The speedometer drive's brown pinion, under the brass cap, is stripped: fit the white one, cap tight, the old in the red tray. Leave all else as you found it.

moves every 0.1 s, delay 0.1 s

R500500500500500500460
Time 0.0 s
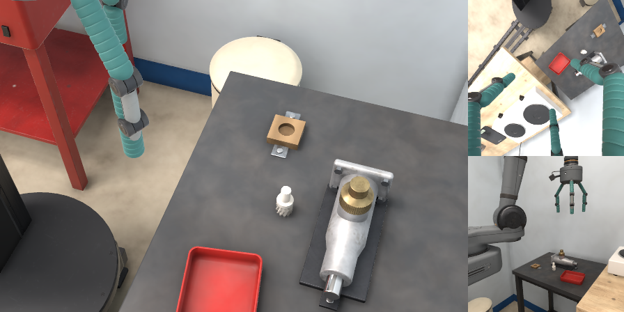C553 R466596341501600500531500595128e422527380

R509503504500506500460
R523508509500516501460
R537513515500529501500
R546517518499541500500
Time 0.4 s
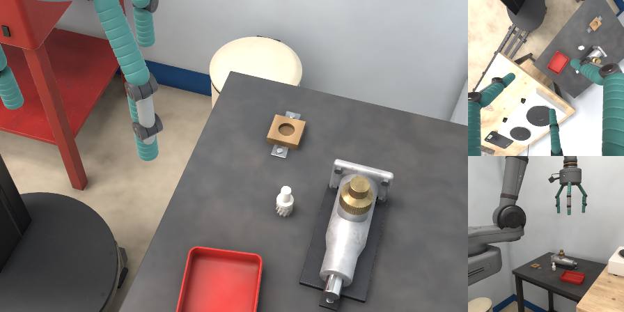C553 R472598343500600501546500589127e425527380

R548520519499547500460
R547521519499549499460
R547523519499549499460
R546524519499549499461
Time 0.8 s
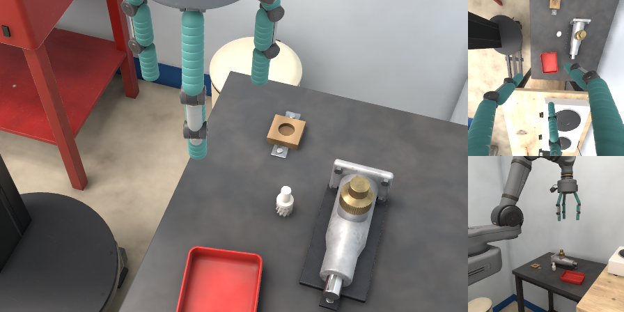C553 R492607351499600501592501538096e441530383

R546526518499550499500
R544528517498550499500
R542531517498549499500
R541534517499549498500
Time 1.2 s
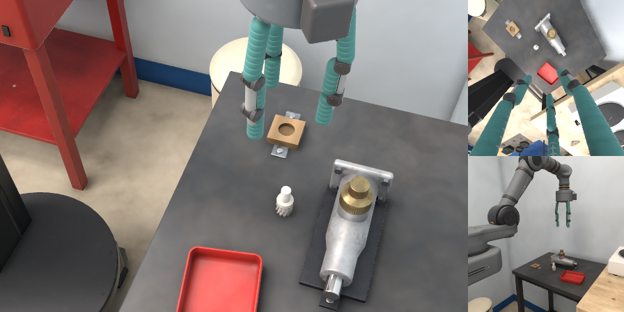C553 R511619359499600500594501466062e458537386

R539537515499550498500
R536540513499550499500
R533543512499549499500
R529546511499549499500
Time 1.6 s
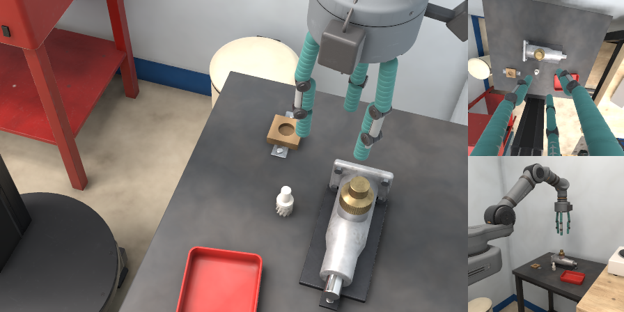C553 R527635366499600501547501412062e473548389

R523549509499550499500
R518551506499550498500
R512547503499537498500
R506538501499517499500
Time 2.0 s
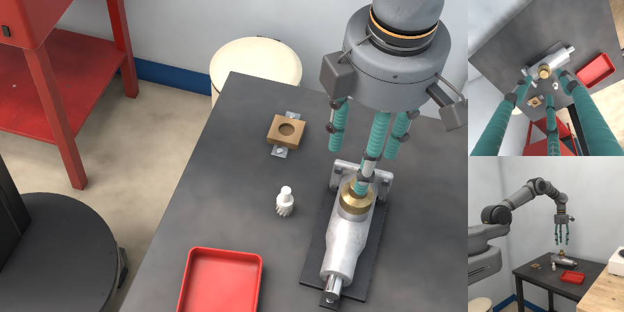C553 R536656369499600501477501403062e484562391

R502524500
R501510500
hold
hold
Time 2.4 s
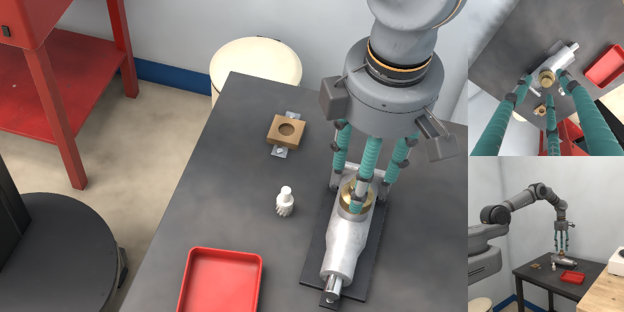C553 R537665370500600500470500405062e487569391

R499511500500502500500
R499521500500505500500
R499523500500507500500
R500518499500506499500
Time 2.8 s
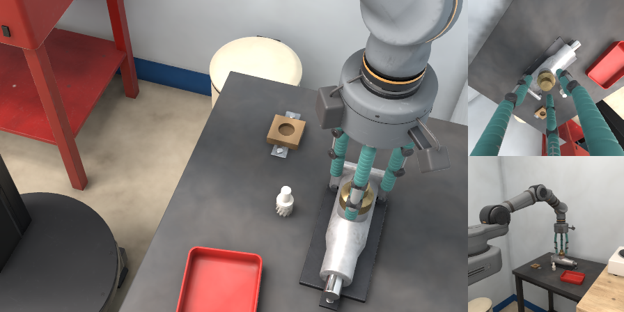C553 R536670370500600500465500406062e488571391

R500510500
R500503500500501500500
hold
hold
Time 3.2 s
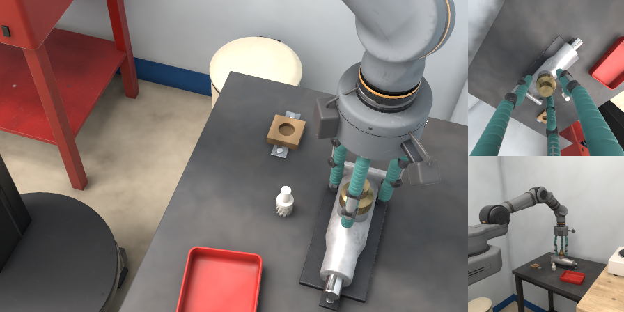C553 R536674370500600500461500408062e489573391

R500500500500500500460
R500500500500500500460
R500500500500500500460
R500500500500500500460
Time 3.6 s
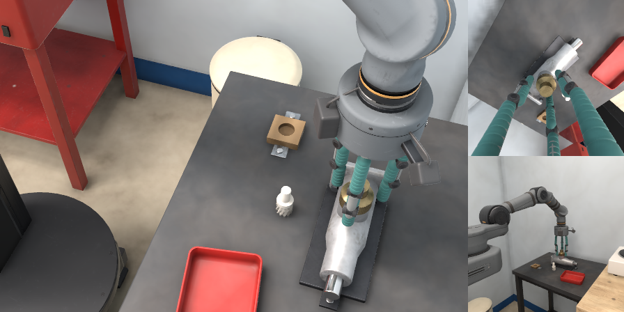C553 R536674369500600500461500408052e489574391

R500500500500500500460
R500500500500500500490
R500500500500500500490
R500500500500500500490
